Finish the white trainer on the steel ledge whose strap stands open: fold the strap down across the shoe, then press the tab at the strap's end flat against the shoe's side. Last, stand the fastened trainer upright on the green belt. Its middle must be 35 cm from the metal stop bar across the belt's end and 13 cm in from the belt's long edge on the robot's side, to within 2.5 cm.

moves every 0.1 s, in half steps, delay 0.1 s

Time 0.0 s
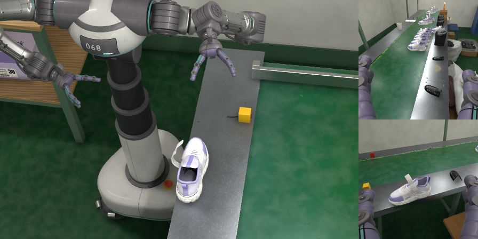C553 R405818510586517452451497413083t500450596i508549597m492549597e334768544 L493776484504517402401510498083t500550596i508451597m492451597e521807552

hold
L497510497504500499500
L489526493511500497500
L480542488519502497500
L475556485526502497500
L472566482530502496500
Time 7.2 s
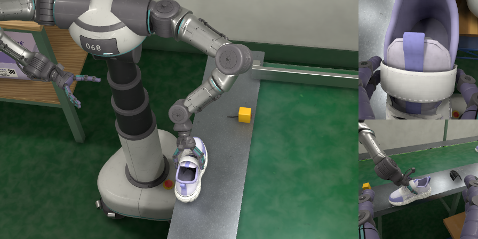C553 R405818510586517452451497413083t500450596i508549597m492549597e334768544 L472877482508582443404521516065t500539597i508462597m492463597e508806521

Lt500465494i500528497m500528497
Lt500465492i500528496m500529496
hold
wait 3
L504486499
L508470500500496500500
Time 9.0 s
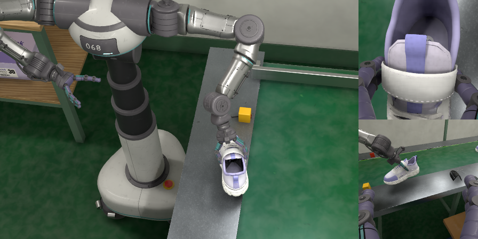C553 R405818510586517452451497413083t500450596i508549597m492549597e334768544 L510864479525582448403521486062t500537596i508464597m492464597e520805547

L600504492500482500500
L598508491500484500500
L593510492500484500500
L587510492500484500500
L570514494500488500500
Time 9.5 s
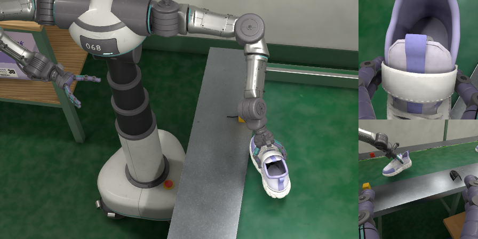C553 R405818510586517452451497413083t500450596i508549597m492549597e334768544 L537867476533582453407520471062t500537596i508464597m492464597e520805545

L553520496500490500500
L538528498501492498500
L527534499501494498500
L516532500
L510526501500498500500
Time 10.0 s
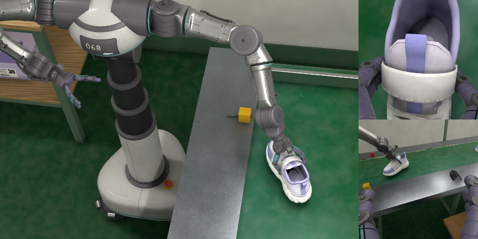C553 R405818510586517452451497413083t500450596i508549597m492549597e334768544 L547875475536582455409521465062t500537596i508464597m492464597e516804535

L506520500
L500514500
hold
L500502500
hold
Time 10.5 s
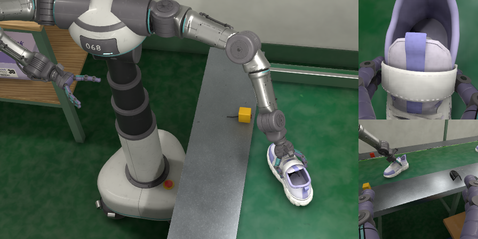C553 R405818510586517452451497413083t500450596i508549597m492549597e334768544 L547878475536582455409521464062t500537596i508464597m492464597e515806532

hold
L500500500
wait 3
L500498500
hold
hold
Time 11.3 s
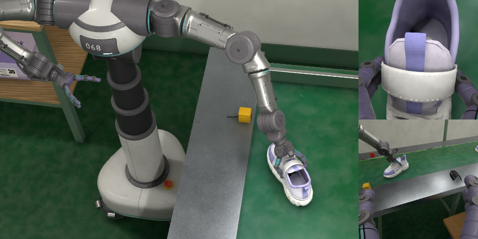C553 R405818510586517452451497413083t500450596i508549597m492549597e334768544 L547878475536582455409521464062t500537596i508464597m492464597e515806532

hold
L500500500t500466494i500526497m500527497
Lt500483500i500513500m500513500
Lt500501500i500500501m500500501
L500502500i500499500m500499500
hold
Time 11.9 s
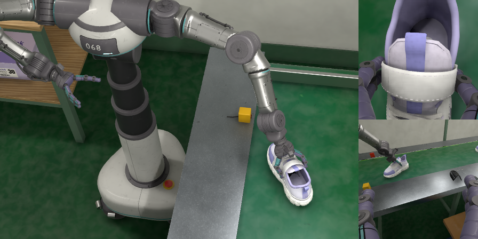C553 R405818510586517452451497413083t500450596i508549597m492549597e334768544 L547878475536582455409521464064t500538596i508463597m492463597e515806532

Lt500501500i500501500m500501500
Li500500501m500499500
Lt500505499i500496500m500496500
Lt500508500i500491500m500491500
Lt500509500i500490500m500490500
Lt500507500i500493499m500493500
